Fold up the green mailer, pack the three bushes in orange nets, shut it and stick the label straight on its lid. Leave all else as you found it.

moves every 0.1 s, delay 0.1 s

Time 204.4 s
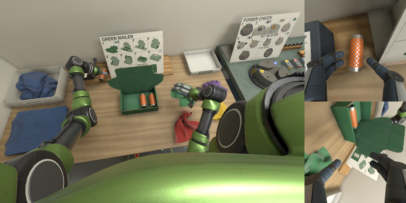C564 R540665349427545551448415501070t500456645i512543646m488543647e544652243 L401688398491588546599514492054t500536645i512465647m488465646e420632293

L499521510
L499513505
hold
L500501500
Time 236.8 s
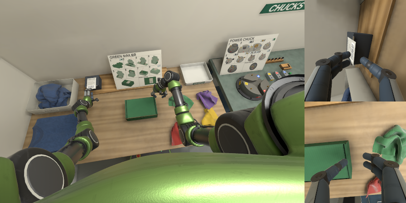C564 R512709362502600501599498514036t500473645i512526646m488526647e547652279 L371722379484531594505595470021t500520645i512482647m488482646e421646268

L498500521t500496500i500505500m500505500
R501499499 Lt500496500i500505500m500505500
Lt500496500i500505500m500505500
Lt500496500i500505500m500505500
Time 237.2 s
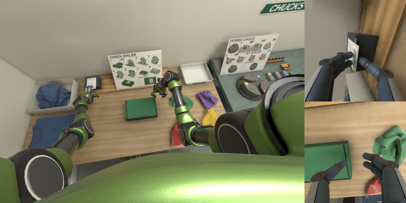C565 R512709361502600501599498514036t500473645i512526646m488526647e547652278 L370723386485531594505595470011t500515645i512487647m488487646e416639278

Lt500496500i500505500m500505500
Lt500496500i500505500m500505500
Lt500496500i500506500m500505500
Lt500496500m500504500
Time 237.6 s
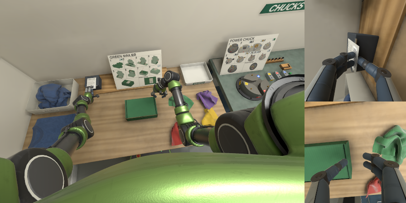C564 R512709362502600501599498514036t500473645i512526646m488526647e547652279 L370722386485531594505595470001t500511645i512492647m488492647e416639279

Lt500496501i500501500m500501500
Lt500499500i500503499m500502499
Lt500491495i500509495m500508496
Lt500483490i500517492m500516492
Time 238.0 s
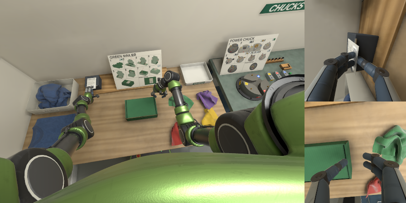C564 R512709362502600501599498514036t500473645i512526646m488526647e547652279 L370722386485531594505595470000t500510646i512493648m488493647e416639279

Lt500477486i500521489m500520490
Li500520490
L501498498t500479488m500518491
L501495498
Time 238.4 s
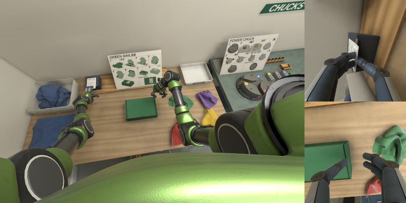C564 R512709362502600501599498514036t500473645i512526646m488526647e547652279 L370722386484530594505595470000t500508644i512495646m488495646e416639279

L501483497498500500500
L502464495497500500500
L505449491495500500500
L513440484493500499500
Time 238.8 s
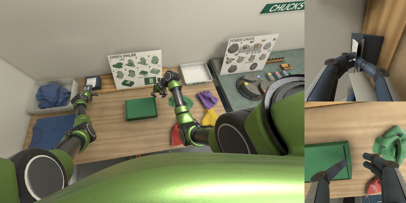C565 R513709361502600501599498514036t500473645i512526646m488526647e547651278 L371716386485533593505594468000t500507644i512496646m488495646e419642274

L525442480493500499500
L542457476494500499500
L555474474
L565488473498501500500
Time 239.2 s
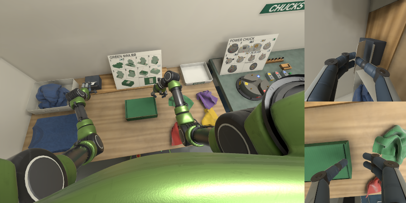C564 R512709362502600501599498514036t500473645i512526646m488526647e547652279 L379699380485540590506592460000t500507644i512496646m488495646e427648263

L568496473
L570499472
L570500472501501500500
L570501473
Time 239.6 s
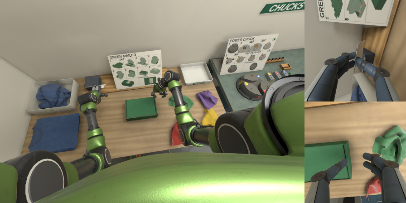C564 R512709362502600501599498514036t500473645i512526646m488526647e547652279 L401698371485541590506591459000t500507644i512496646m488495646e438652249

L569501473t500481490
L569501473
L569501473
L569501473500502500500
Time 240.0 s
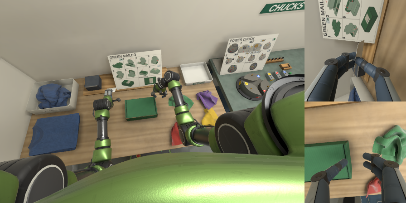C564 R512709362502600501599498514036t500473645i512526646m488526647e546651279 L423698363485541590506591459000t500507644i512496646m488495646e443653236

L569501473
L569500473
L569500473
L569501473
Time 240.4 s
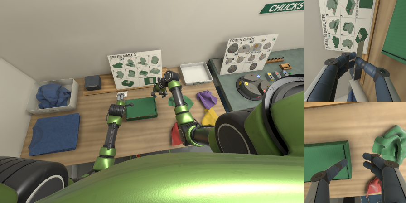C564 R512709362502600501599498514036t500473645i512526646m488526647e546651279 L443699355486541590505591459000t500507644i512496646m488495646e441653227

R497500498 L569502472
R485503496 L569502473501501499500
R473506494 L565508473
R465508493 L555521476
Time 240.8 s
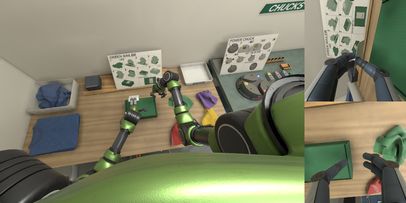C564 R510709361502600501599498514036t500473645i512526646m488526647e546651279 L469699346487541590505591460000t500507644i512496646m488495646e437653225

R461508493 L542532479
R460508493 L526531483498501500500
R462507492500500501500 L512525486497501500500
R469506493 L505518489497501499500
